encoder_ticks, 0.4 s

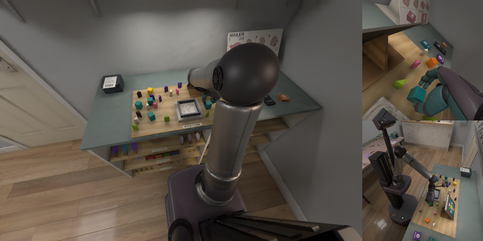R joints 3 19 -1 107 -46 56 105, 490 -132 878, 0 0 -100, 15 -99 0, 37, tips 15 20 124, 23 72 125, 6 72 125, -10 40 66, -22 39 60. Torso joints 542. Base. Head -12 54. Camera 13 139 1417, 57 -12 -81, -20 -98 0
2078,2261,2042,3263,1529,2681,3247,37,15,20,124,23,72,125,6,72,125,-10,40,66,-22,39,60,542,0,0,2048,1915,2667

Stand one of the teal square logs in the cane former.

2077,2264,2041,3266,1527,2677,3253,23,15,27,124,23,64,125,6,64,125,-10,40,66,-21,39,60,542,0,0,2048,1914,2667
